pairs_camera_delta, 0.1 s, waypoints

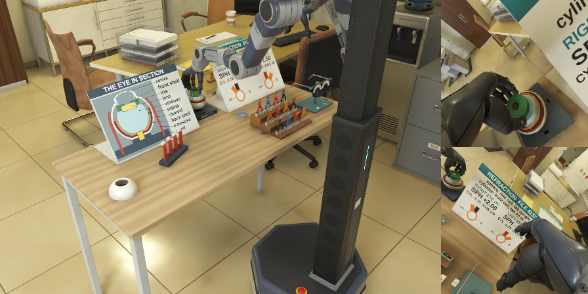R 345 -509 1849, 2 85 52, -76 -32 57, 96, tips 15 -12 123, 21 106 124, 4 106 125, -13 107 122, -28 104 102. L -113 -271 1910, 2 85 53, 55 43 -71, 46, tips 15 -16 124, 21 -76 126, 3 -77 126, -12 -70 122, -27 -72 109. Base. Camera 891, -2 -85 -52

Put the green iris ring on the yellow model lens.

R: position x=+0 y=+0 z=+0 rotation rx=+0.1 ry=+0.0 rz=+0.0 | L: position x=-1 y=+8 z=+4 rotation rx=+0.4 ry=+0.1 rz=-0.3 grip=-14 thumb thumb_x=+0 thumb_y=-14 thumb_z=-2 index index_x=+0 index_y=+9 index_z=-1 middle middle_x=+0 middle_y=+6 middle_z=-1 ring ring_x=+0 ring_y=+0 ring_z=+0 little little_x=+0 little_y=+0 little_z=+0 | base forward=+1 left=-1 turn_left=+0.0
